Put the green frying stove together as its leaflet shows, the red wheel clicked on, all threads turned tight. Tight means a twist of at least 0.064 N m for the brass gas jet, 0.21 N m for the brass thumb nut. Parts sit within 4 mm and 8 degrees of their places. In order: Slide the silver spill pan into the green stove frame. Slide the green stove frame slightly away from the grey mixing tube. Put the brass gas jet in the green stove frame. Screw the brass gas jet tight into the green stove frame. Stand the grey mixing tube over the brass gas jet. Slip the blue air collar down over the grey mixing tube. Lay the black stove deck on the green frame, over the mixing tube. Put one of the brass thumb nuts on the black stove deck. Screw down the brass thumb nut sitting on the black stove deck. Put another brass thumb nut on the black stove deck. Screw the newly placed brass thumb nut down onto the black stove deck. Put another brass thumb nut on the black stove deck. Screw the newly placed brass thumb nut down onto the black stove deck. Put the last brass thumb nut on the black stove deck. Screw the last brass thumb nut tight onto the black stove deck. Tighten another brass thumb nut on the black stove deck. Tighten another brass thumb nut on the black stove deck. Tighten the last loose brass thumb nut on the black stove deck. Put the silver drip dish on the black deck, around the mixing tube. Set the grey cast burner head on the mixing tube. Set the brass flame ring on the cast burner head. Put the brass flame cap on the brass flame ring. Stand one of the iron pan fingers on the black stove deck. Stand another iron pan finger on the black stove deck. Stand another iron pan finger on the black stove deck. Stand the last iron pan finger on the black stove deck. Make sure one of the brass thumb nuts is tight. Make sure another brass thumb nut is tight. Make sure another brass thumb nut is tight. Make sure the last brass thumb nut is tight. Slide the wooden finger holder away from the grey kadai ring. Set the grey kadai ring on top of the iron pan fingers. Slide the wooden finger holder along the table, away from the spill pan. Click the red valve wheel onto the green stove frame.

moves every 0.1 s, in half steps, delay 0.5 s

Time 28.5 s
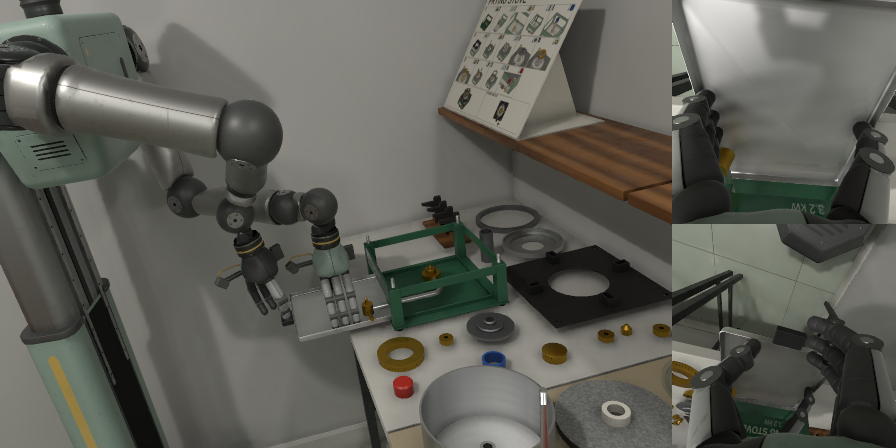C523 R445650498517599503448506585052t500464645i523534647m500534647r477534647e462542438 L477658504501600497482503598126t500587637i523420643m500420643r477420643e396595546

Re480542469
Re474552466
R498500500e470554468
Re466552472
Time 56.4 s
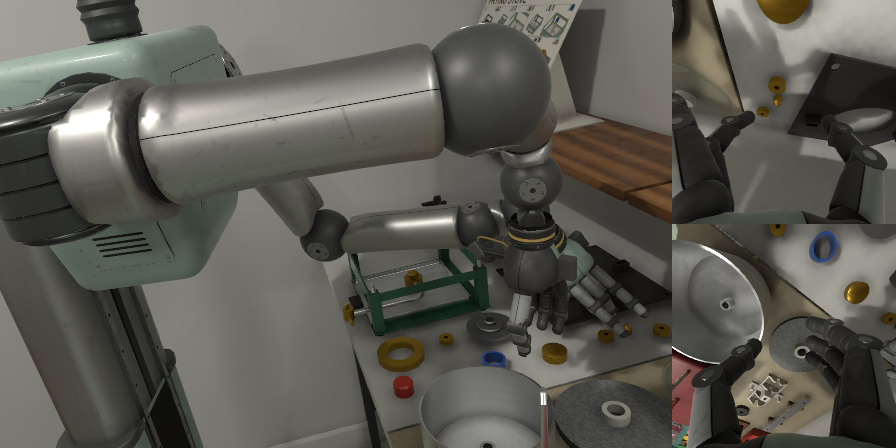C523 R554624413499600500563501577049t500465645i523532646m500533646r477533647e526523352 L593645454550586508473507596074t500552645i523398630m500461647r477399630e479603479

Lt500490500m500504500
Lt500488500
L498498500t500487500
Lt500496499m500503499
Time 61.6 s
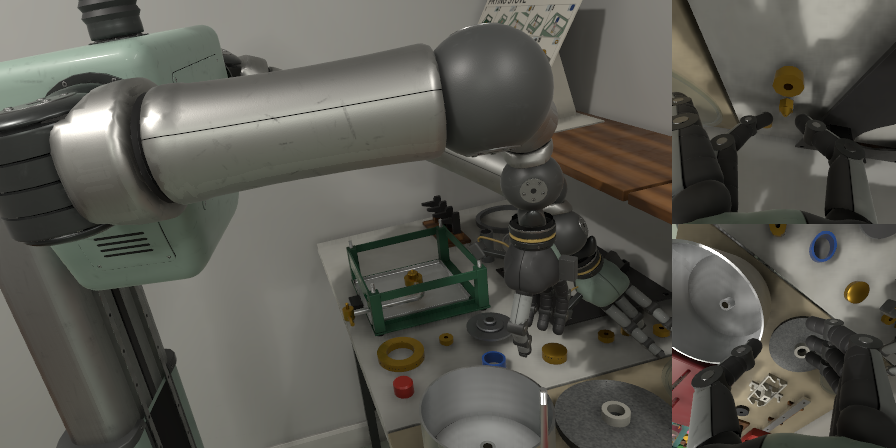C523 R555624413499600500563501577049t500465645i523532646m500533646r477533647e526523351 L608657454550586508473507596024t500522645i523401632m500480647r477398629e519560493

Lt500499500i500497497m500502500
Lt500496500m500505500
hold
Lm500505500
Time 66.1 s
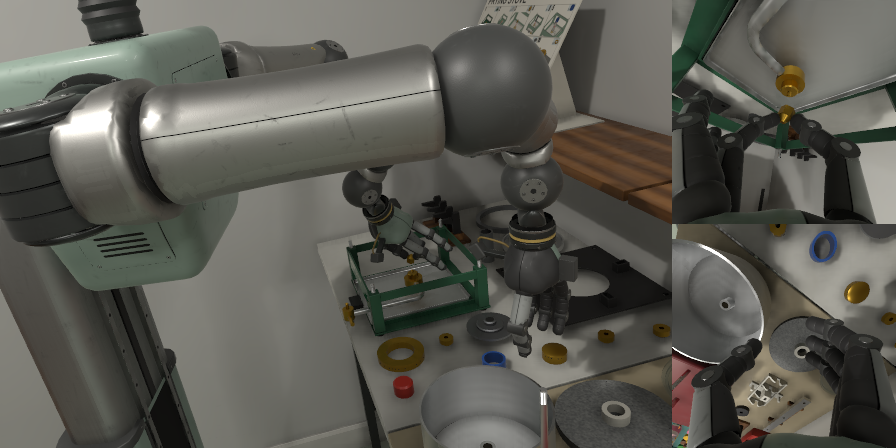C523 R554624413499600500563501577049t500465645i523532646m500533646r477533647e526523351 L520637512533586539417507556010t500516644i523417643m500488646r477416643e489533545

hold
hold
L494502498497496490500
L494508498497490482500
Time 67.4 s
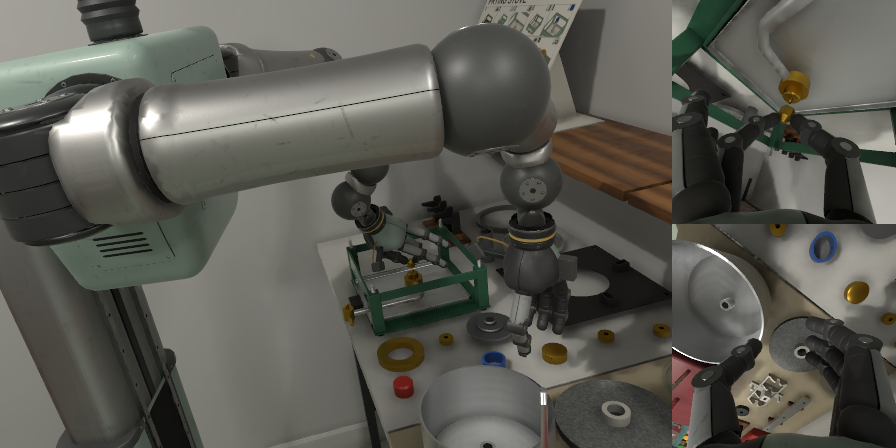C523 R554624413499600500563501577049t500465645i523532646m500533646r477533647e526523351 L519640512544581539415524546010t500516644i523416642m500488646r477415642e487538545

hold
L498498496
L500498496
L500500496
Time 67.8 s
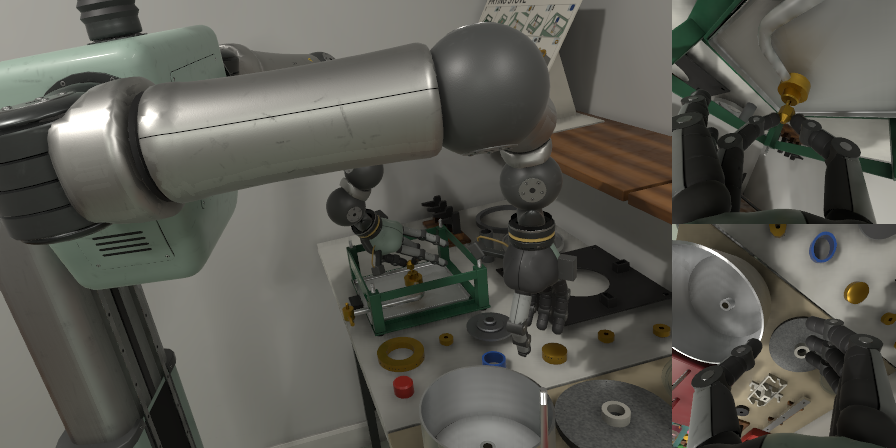C523 R554624413499600500563501577049t500465645i523532646m500533646r477533647e526523351 L519641512547579540415529543010t500516644i523416642m500488646r477415642e485539546

L500504496e496504504
L498504498e490504505
L498504498e490506505
L498504496
L498504496
L498502496
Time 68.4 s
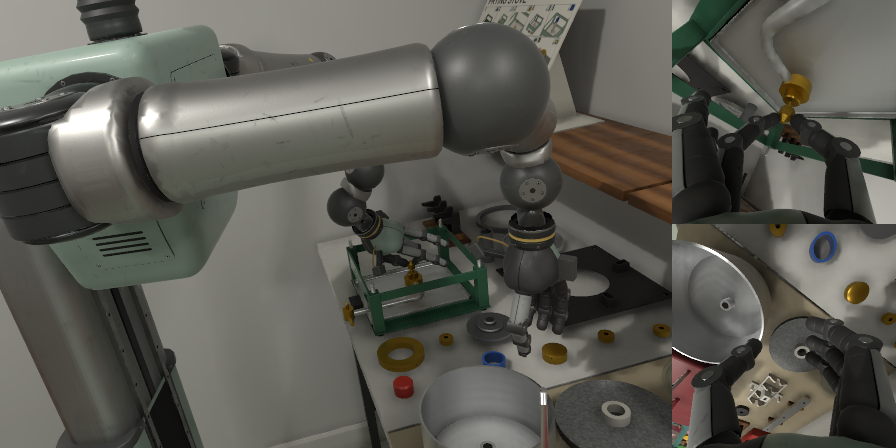C523 R554624413499600500563501577049t500465645i523532646m500533646r477533647e526523351 L519641512547579540415529543010t500516644i523416642m500488646r477415642e485540546

L498496496t500494498i500501500m500508497r500502501
Li500503501r500504502
Li500504502r500505503
Li500504502m500507498r500505502
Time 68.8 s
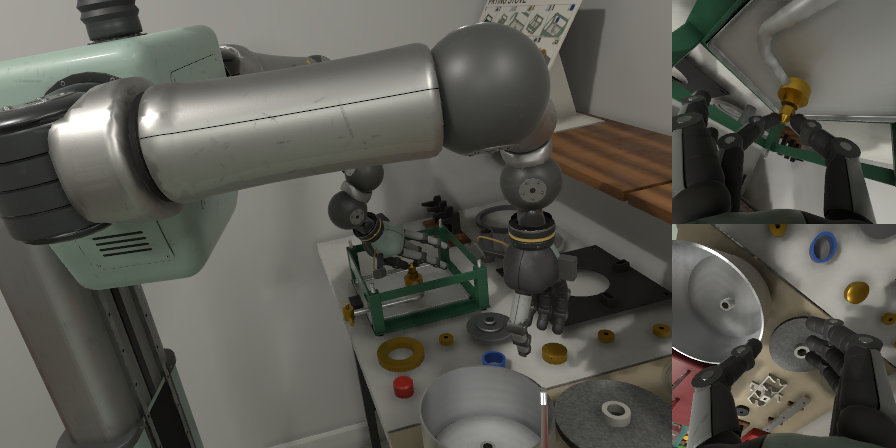C523 R554624413499600499563501577049t500465645i523532646m500533646r477533647e526523351 L519643512547579540415529543010t500516644i523416642m500489646r477415642e483540547

hold
hold
Lt500497499m500504498
Lt500499500i500499500m500501500r500499500
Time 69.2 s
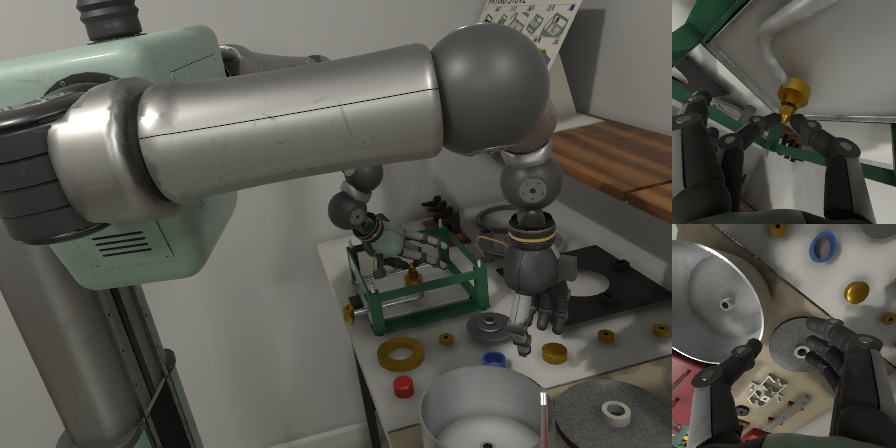C523 R554624413499600499563501577049t500465645i523532646m500533646r477533647e526523351 L519643512547579540415529543009t500516644i523418643m500489646r477417643e483540547

Lt500501500m500499500r500498500
hold
Lt500501500m500499500
Lt500501500m500499500
Lt500504500m500495500
Lt500506500i500490494m500493500r500490494
Lt500506500i500487492r500487492
Lt500503500i500486492r500487492
Lt500500501i500487491m500498500r500487491
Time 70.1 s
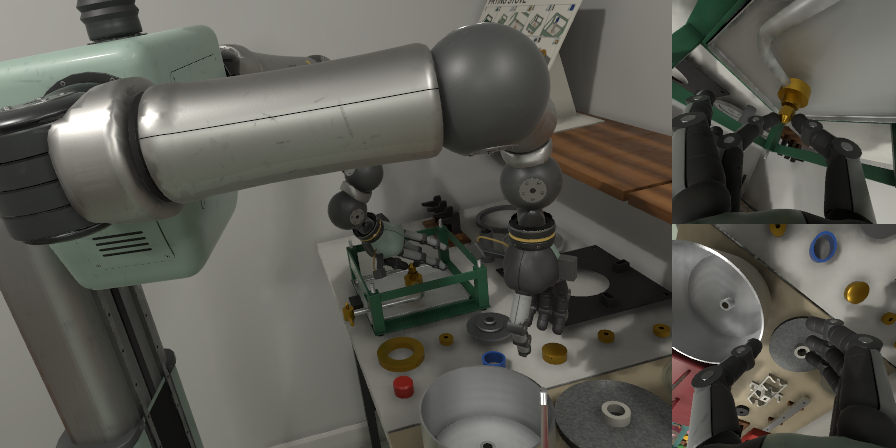C523 R554624413499600500563501577049t500465645i523532646m500533646r477533647e526523351 L519643512547579540415529543013t500518645i523420644m500487647r477419644e483540547

Lt500499500i500489492r500490492
Lm500499500r500492494
hold
L498498500496500504500i500498498r500496496
L500498500489500515500r500498498e467478520
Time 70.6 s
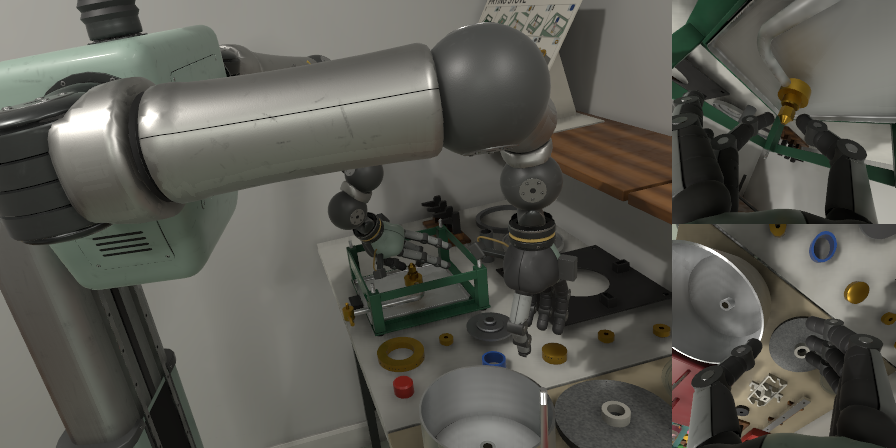C523 R554624413499600500563501577049t500465645i523532646m500533646r477533647e526523351 L519643512547579540415529543025t500523645i523409638m500481647r477409638e483540547

L500498500482500523500
L502498500478500526500
L502498500478500526500
L502500500478500528500i500497497
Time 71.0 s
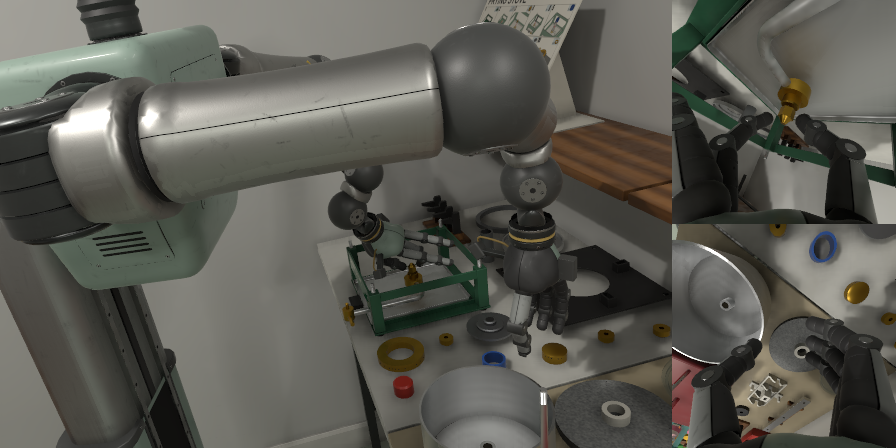C523 R554624413499600500563501577049t500465645i523532646m500533646r477533647e526523351 L519643512547579540415529543025t500522645i523399631m500480647r477399631e482539548

L504500502478500528500
L502500502478500528500
L502500502478500528500
L500500502478500528500
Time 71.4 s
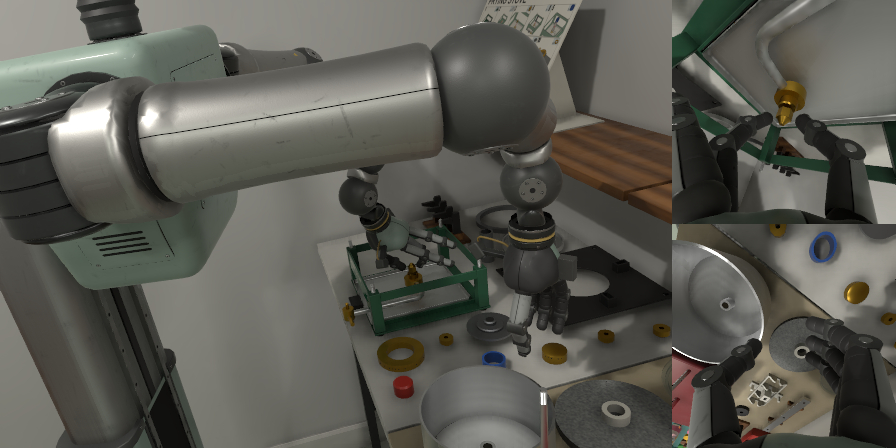C523 R554624413499600499563501577049t500465645i523532646m500533646r477533647e526523351 L519643512532591528410520540025t500522645i523399631m500480647r477397629e474534553

L502498500481500521500
L500498500489500511500
hold
hold
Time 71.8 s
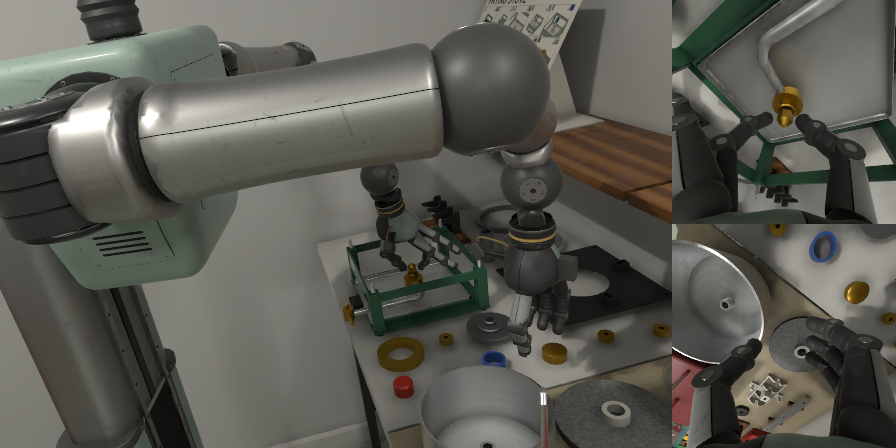C523 R554624413499600500563501577049t500465645i523532646m500533646r477533647e526523351 L520644513512599511407508537025t500522645i523399631m500480647r477397629e472532553

hold
hold
hold
hold
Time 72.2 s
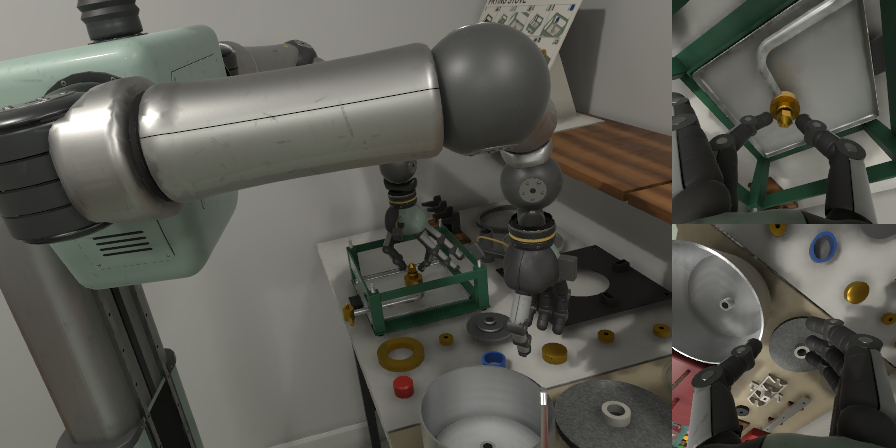C523 R555624413499600500563501577049t500465645i523532646m500533646r477533647e526523351 L520644513500600499407500537025t500522645i523399631m500480647r477397629e473531553

L496498498
hold
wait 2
Lt500501501i500498498m500498501r500501501
Lt500512504i500503502m500488503r500506505
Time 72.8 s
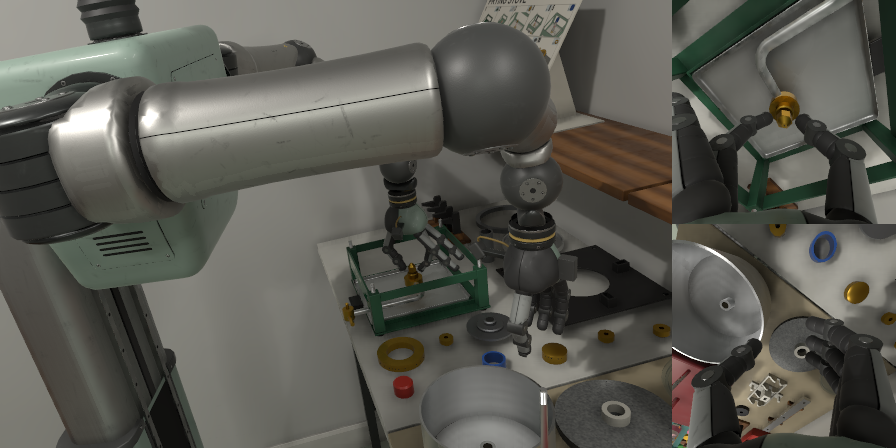C523 R555624413499600500563501577049t500465645i523532646m500533646r477533647e526523351 L520644513500600500407500537025t500522645i523399631m500480647r477397629e473531553

Lt500531505i500509507m500470504r500516511
Lt500547501i500517511m500461502r500522514
Lt500544497i500520511m500461498r500523513
Lt500531495i500515507m500474496
Li500507502m500483496
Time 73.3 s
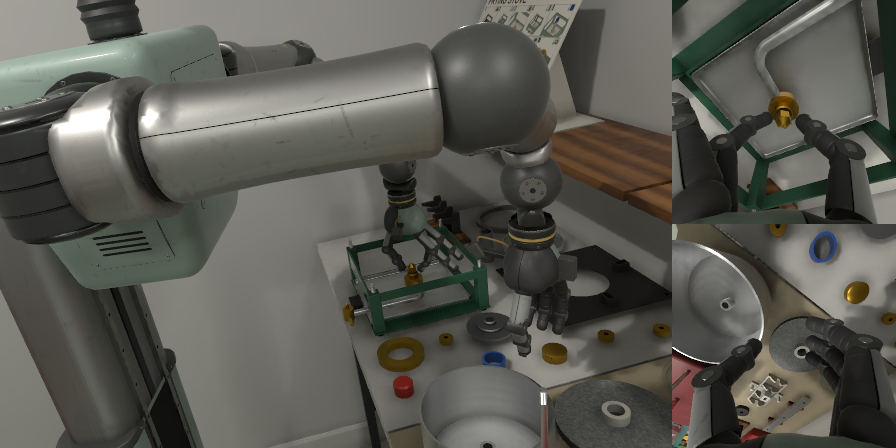C523 R554624413499600500563501577049t500465645i523532646m500533646r477533647e526523351 L520644513500600500407500537029t500524646i523401632m500477648r477398630e473531553

Lr500504502
hold
Lt500502498i500497498m500499499r500499499
Lt500498501i500504502m500507503r500507503
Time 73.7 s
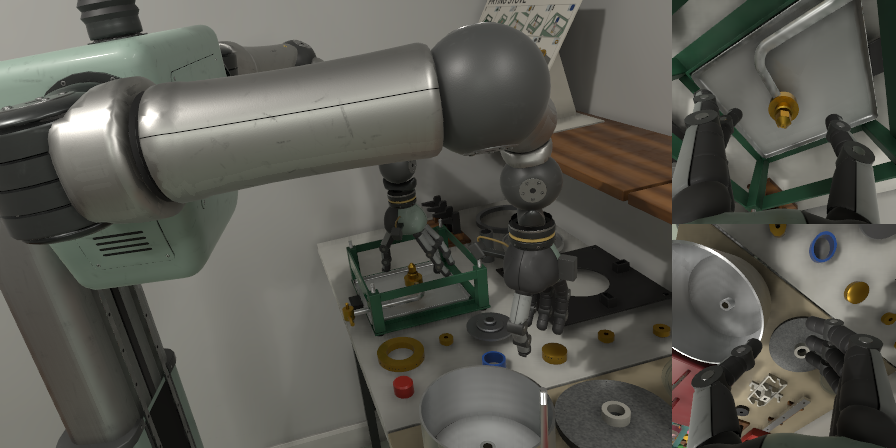C523 R554624413499600500563501577049t500465645i523532646m500533646r477533647e526523351 L520644513500600500407500537108t500565648i523422646m500439650r477420644e473531553

Lt500490504i500507503
Lm500507502
Lt500490504i500507502m500507502r500507502
Lt500489503i500507502m500507502r500507502
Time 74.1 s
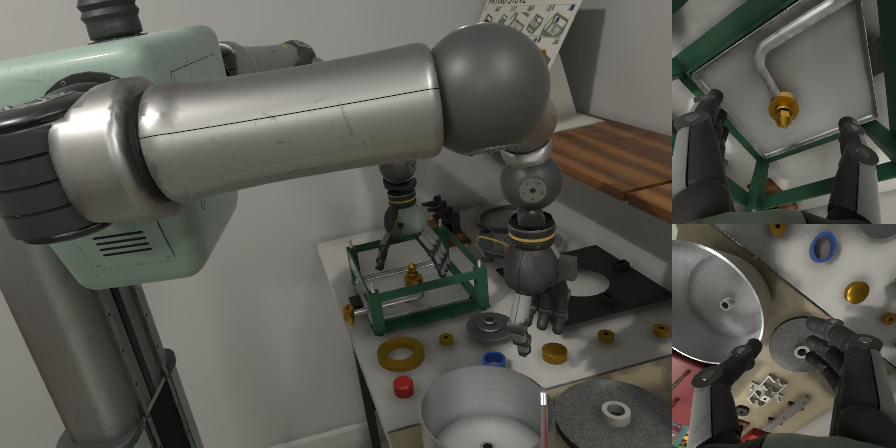C523 R554624413499600500563501577049t500465645i523532646m500533646r477533647e526523351 L520644513500600500407500537126t500575646i523426647m500427647r477426647e473531553

Lt500490503i500507502m500507502r500507502
Lt500491503i500507502m500507502r500507502
Lt500492502i500507502m500507502r500507502
Lt500495501i500507501m500507501r500507501
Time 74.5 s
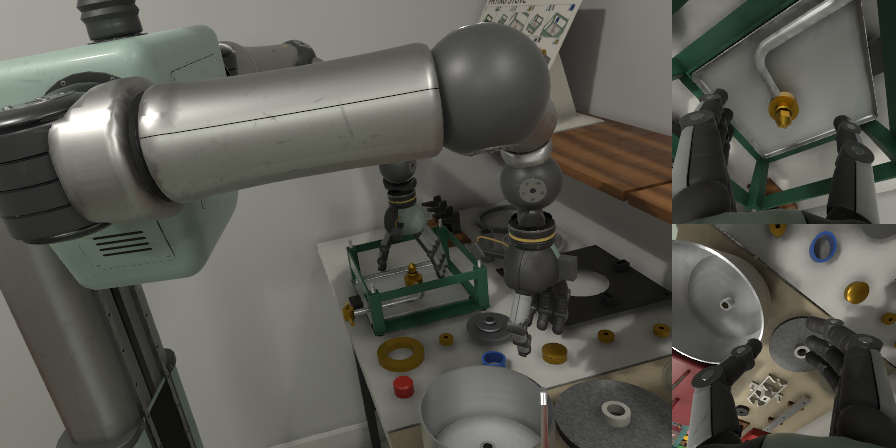C523 R554624413499600500563501577049t500465645i523532646m500533646r477533647e526523351 L520644513500600500407500537114t500567649i523432649m500435649r477433649e473531553

Lt500498500i500507501m500507501r500507501
Lt500498500i500508501m500508501r500508501
Lt500498500i500508501m500508501r500508501
Lt500518493i500484494m500482494r500484494
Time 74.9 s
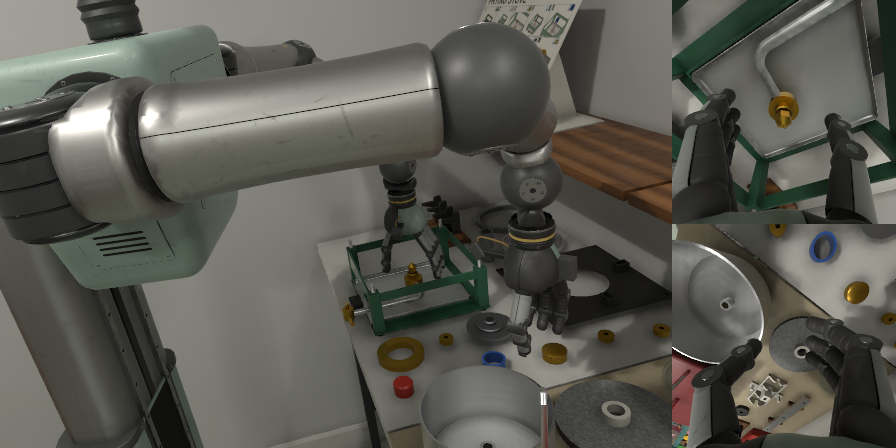C523 R554624413499600500563501577049t500465645i523532646m500533646r477533647e526523351 L520644513500600500407500537097t500557652i523440652m500443652r477441652e473531553

Lt500516493i500485494m500483494r500485494
Lt500511493i500489494m500488494r500489494
Lt500499496i500501497m500501497r500501497
Lt500492498i500508499m500508499r500508499
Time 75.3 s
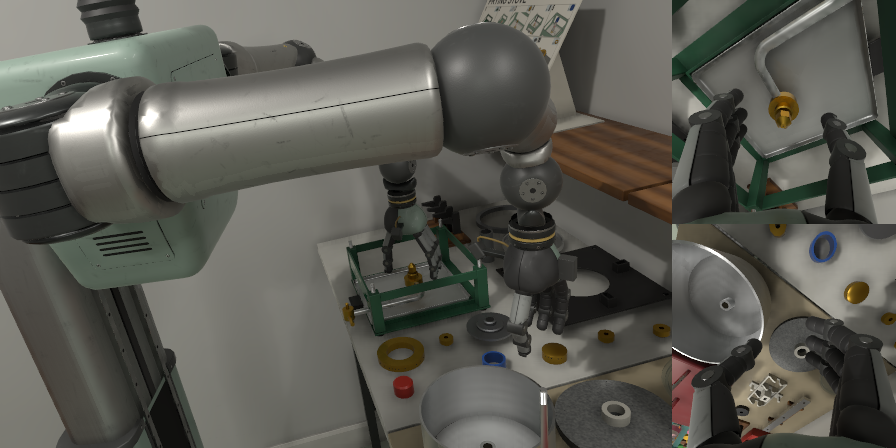C523 R554624413499600500563501577049t500465645i523532646m500533646r477533647e526523351 L520644513500600500407500537085t500554652i523449653m500451653r477449653e473531553

Lt500490499i500510499m500510499r500510499
Lt500489500i500511500m500510500r500511500
Lt500492500i500511500m500511500r500511500
Lt500493500i500511500m500511500r500512500
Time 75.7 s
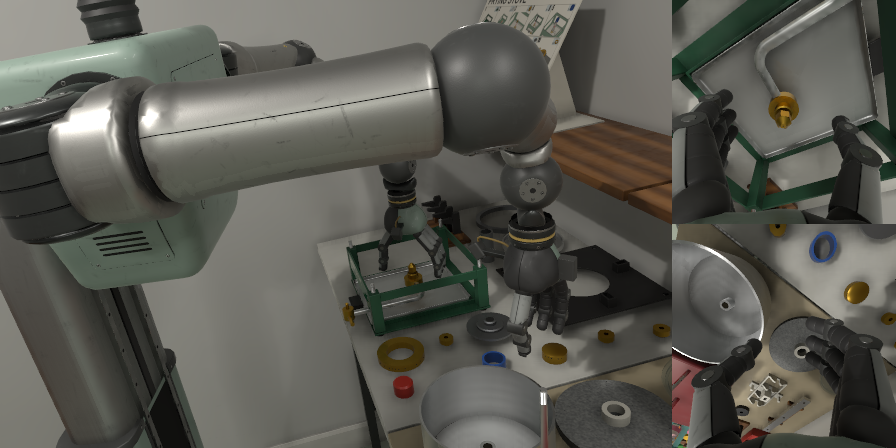C523 R554624413499600500563501577049t500465645i523532646m500533646r477533647e526523351 L520644513500600500407500537109t500566646i523438647m500439647r477438647e473531553

Lt500494500i500512500m500511500r500512500
Lt500493500i500512500m500511500r500512500
Lt500492500i500512500m500512500r500512500
Lt500491500i500512500m500512500r500512500
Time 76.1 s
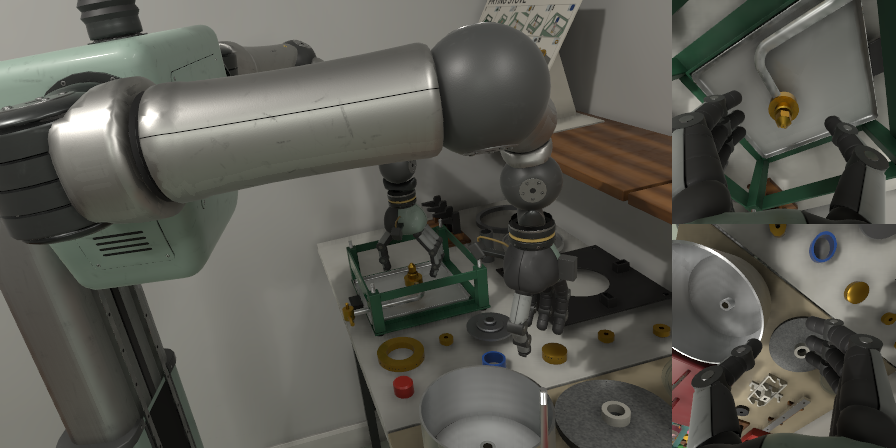C523 R554624413499600500563501577049t500465645i523532646m500533646r477533647e526523351 L520644513500600500407500537087t500555645i523449647m500450647r477450647e473531553

Lt500490500i500512500m500512500r500512500
Lt500491500i500512500m500512500r500512500
Lt500490500i500511500m500507500r500506500
Lt500489500i500505500m500506500r500505500
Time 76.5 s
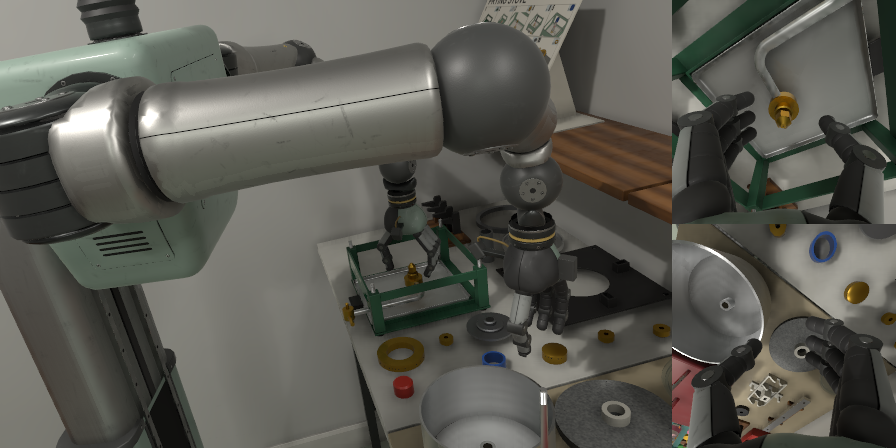C523 R554624413499600500563501577049t500465645i523532646m500533646r477533647e526523351 L520644513500600500407500537068t500548645i523463647m500463647r477463647e473531553

Lt500488500i500504500m500504500r500504500
Lt500487500
Lt500498500i500502500r500501500
Lt500495498i500503499m500504499r500503499
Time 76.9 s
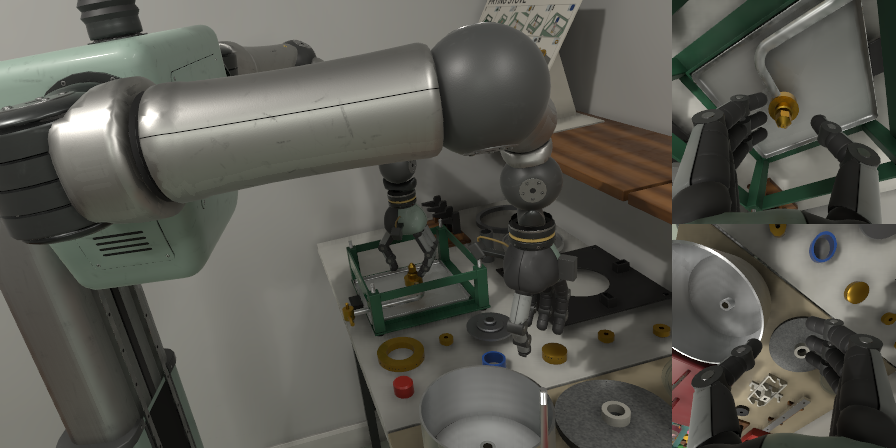C523 R554624413499600500563501577049t500465645i523532646m500533646r477533647e526523351 L520644513500600500407500537045t500538645i523476647m500476647r477476647e473531553

Lt500497500i500500499m500501500r500501500
Lt500498500i500501500
Lt500495499i500502500m500502500r500501500
Lt500499500i500499500m500499500r500499500
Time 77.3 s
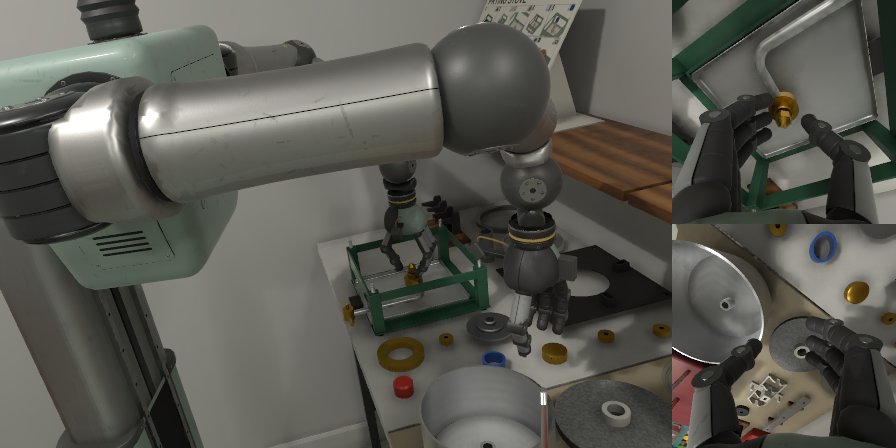C523 R554624413499600500563501577049t500465645i523532646m500533646r477533647e526523351 L520644513500600500407500537029t500526645i523480647m500479647r477480647e473531553

Li500499500r500499500
Lt500498500
L498498498502502500500i500503500m500504500r500503500
L496498500502504500500t500494500i500504500m500505500r500505500
L494498498500504500500t500492500m500505500
L494498498500504500500t500496500i500504500m500505500r500505500
L494498500500508500500t500496500i500504500m500501499r500505500
L496498500500512500500t500496500i500504500
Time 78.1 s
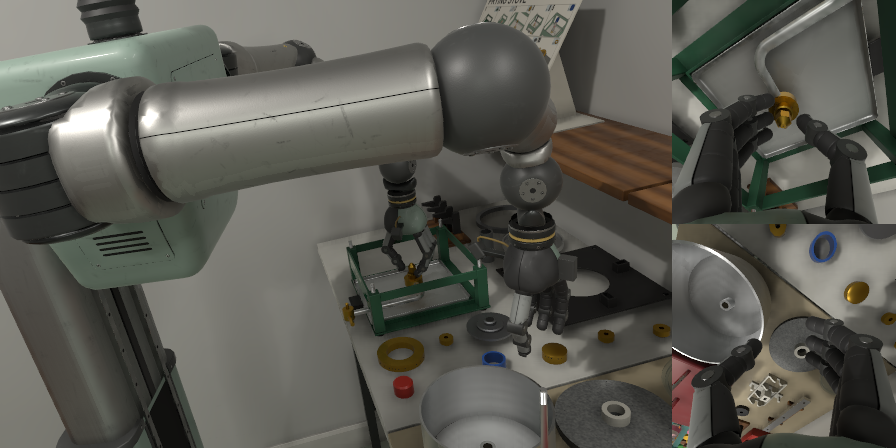C523 R554624413499600500563501577049t500465645i523532646m500533646r477533647e526523351 L520644513500600500407500537025t500523645i523481646m500480647r477480646e473531553

L496500498500528500500t500499500i500499500m500504499r500500499
L498500498500566500500t500496498i500500499m500506498r500500499
L498498500500596500500t500494497i500502499m500508498r500502499e508494497
L498498500502606500500t500492497m500509498r500503499
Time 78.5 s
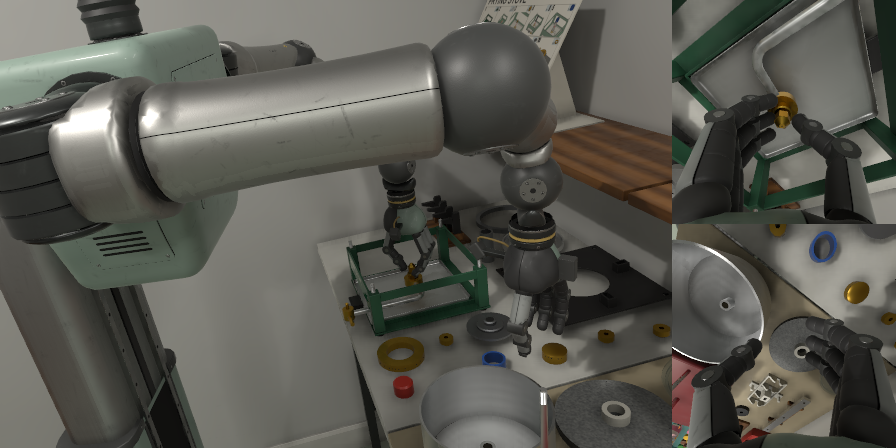C523 R554624413499600500563501577049t500465645i523532646m500533646r477533647e526523351 L520644513500600500408500540016t500517645i523484646m500483647r477485646e472531553

L498498500502608500500t500493497i500503499
L498498498500608500500i500503499m500510497r500503499
L500498498500608500500t500493498
L500498498502608500500e514494495
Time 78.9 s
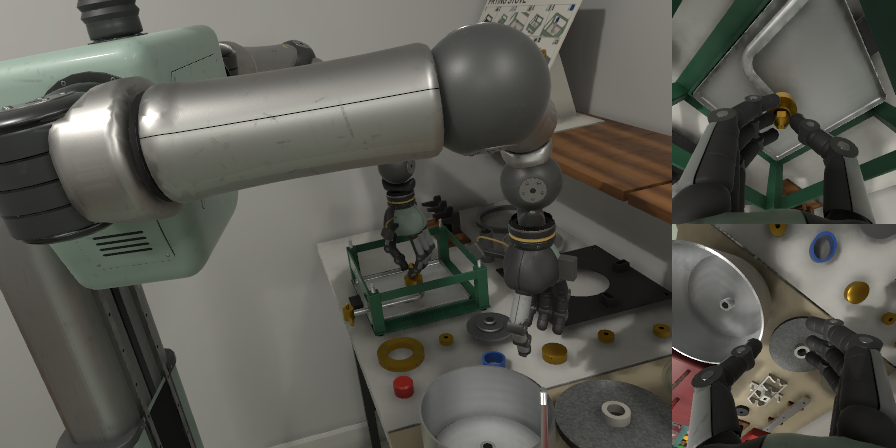C523 R554624413499600500563501577049t500465645i523532646m500533646r477533647e526523351 L520644513500600500422500563015t500515644i523486646m500483647r477487646e472531553

L498498496502608500500
L498498496502608500500t500492497
L498498496500608500500
L498498496500608500500e510492497
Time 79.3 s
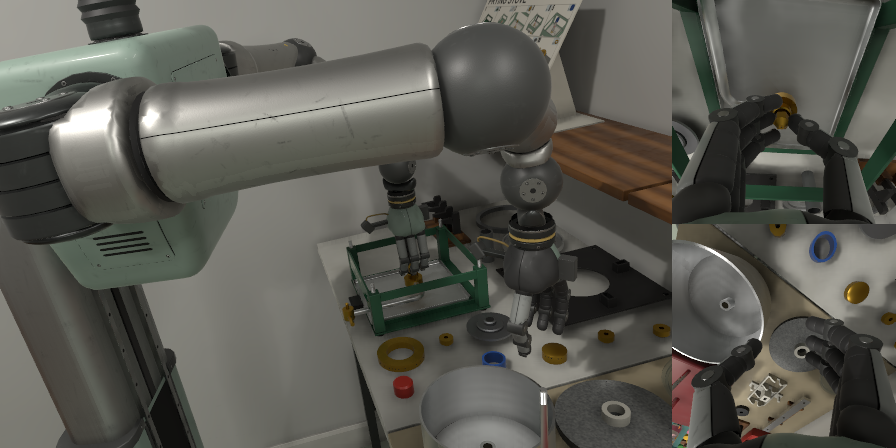C523 R554624413499600500563501577049t500465645i523532646m500533646r477533647e526523351 L520644514500600499503501600012t500513644i523490645m500483647r477490645e473530553

L496498496500610500500i500501500r500501500e506498498
L496498496502610500500
L496498496502608500500
L496498496500608500500
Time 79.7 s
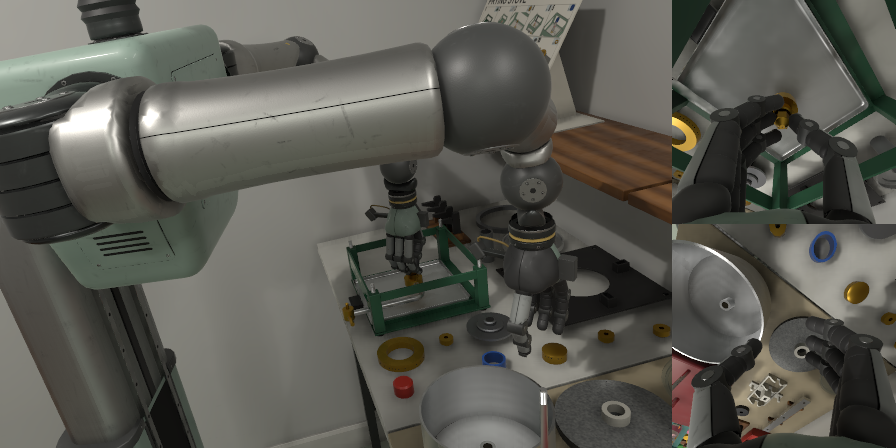C523 R555624413499600500563501577049t500465645i523532646m500533646r477533647e526523351 L520644513500600500575500566012t500514644i523491645m500484647r477491645e474530553

L494498496500608500500
L494498496500608500500
L494498496500608500500
L494498496500608500500
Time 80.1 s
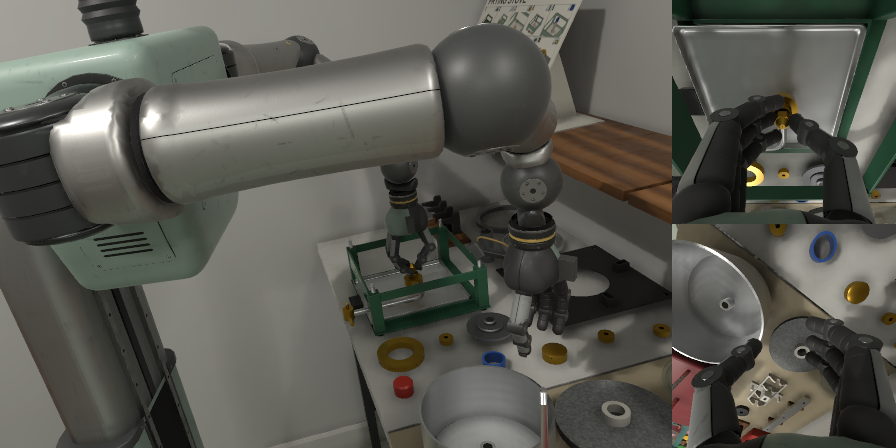C523 R555624413499600499563501577049t500465645i523532646m500533646r477533647e526523351 L521644513500600500599500490012t500514644i523491645m500484647r477492645e475529553

L492498499502608500500
L492498499502610500500m500510497
L494498498500592500500
L494498498500548500500
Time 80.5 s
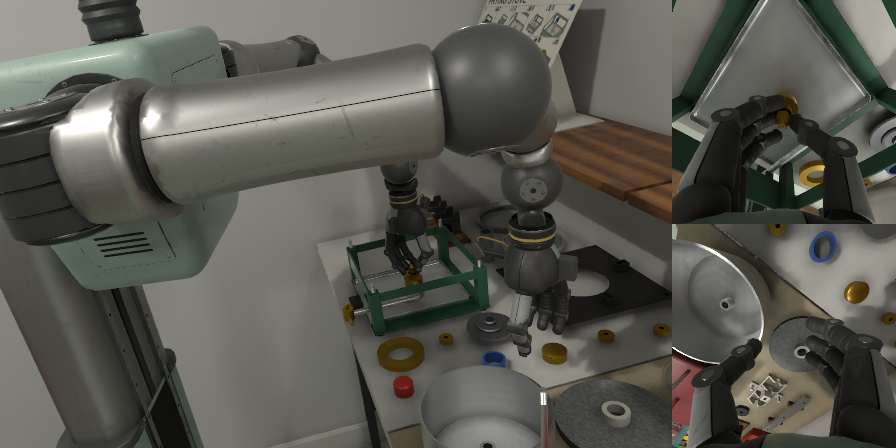C523 R555624413499600500563501577049t500465645i523532646m500533646r477533647e526523351 L520644513500600500560500420012t500514644i523491645m500484647r477492645e475529553

L494498500500514500500
hold
hold
L496498500500496500500t500495498m500507498
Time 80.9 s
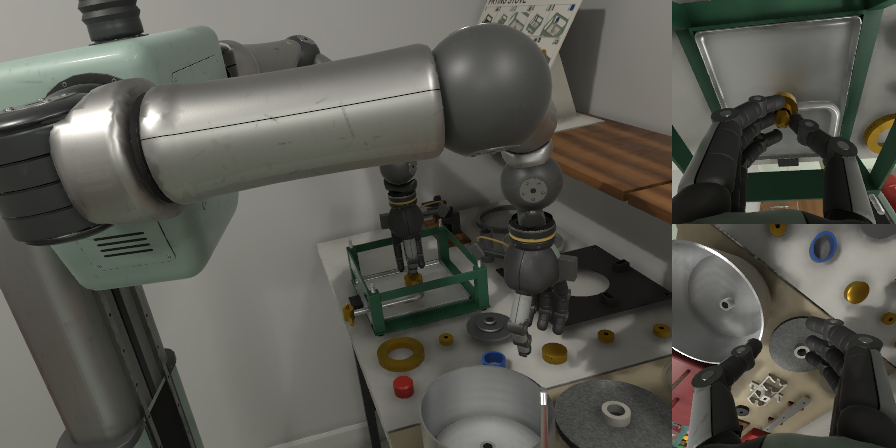C523 R555624413499600500563501577049t500465645i523532646m500533646r477533647e526523351 L520644512500600500484500401012t500513644i523491645m500484647r477492645e475529553

L496498502500494500500t500499500m500501500
L496498504500494500500t500501500i500499500m500499500r500499500
L496498504500486500500
L498500502500446500500t500501500i500498500m500499500r500498500
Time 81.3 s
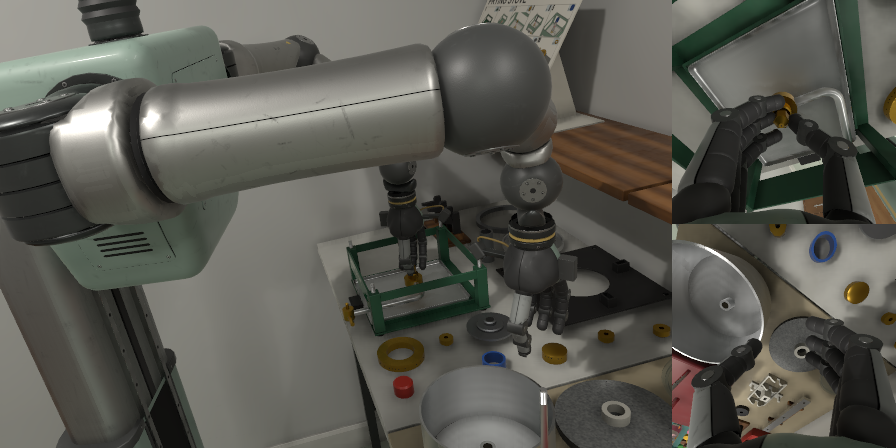C523 R555624413499600500563501577049t500465645i523532646m500533646r477533647e526523351 L520644512500600500470500405012t500513644i523491645m500483648r477492645e475529553

L498498502500406500500i500498500m500498500r500498500
L498498500500390500500t500503499i500495500m500495500r500495500
L500498500500386500500t500505499i500493501m500497499r500492501e508502495
L502498500500384500500t500505499i500493501r500492501
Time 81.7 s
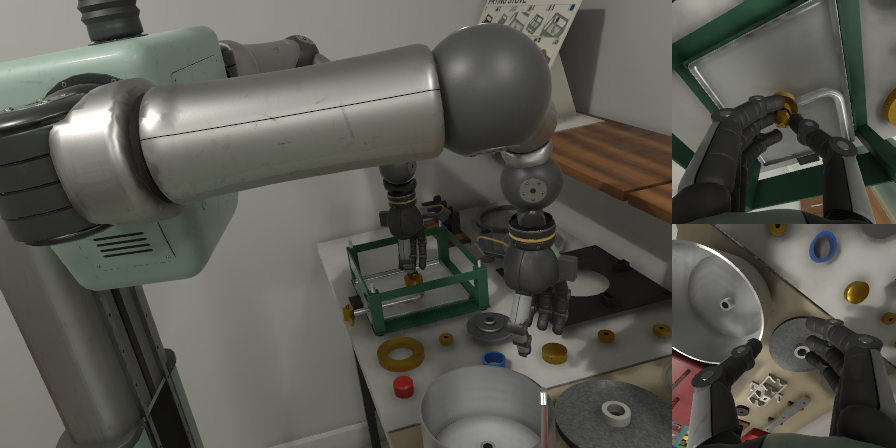C523 R554624413499600500563501577049t500465645i523532646m500533646r477533647e526523351 L520644513500600500474500404014t500515645i523491645m500483648r477492645e474529553

L502498498500384500500t500505500i500494502m500500499r500493502
L498498498500386500500t500503500
L498498498500386500500t500500501i500497501m500501500
L496498496500386500500
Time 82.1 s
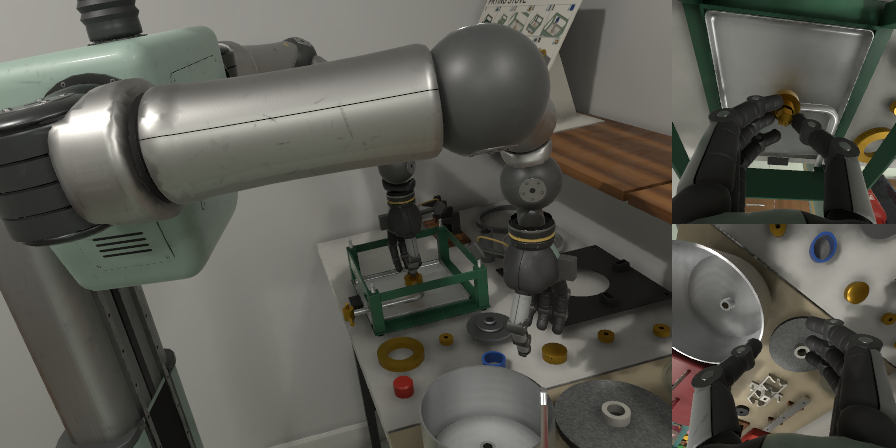C523 R554624413499600500563501577049t500465645i523532646m500533646r477533647e526523351 L519645513500600500541500409020t500518645i523488645m500480648r477489644e473530553

L498496496500386500500r500499500e506500498
L498498496500386500500t500499500
L500498496500386500500
L498498498500386500500
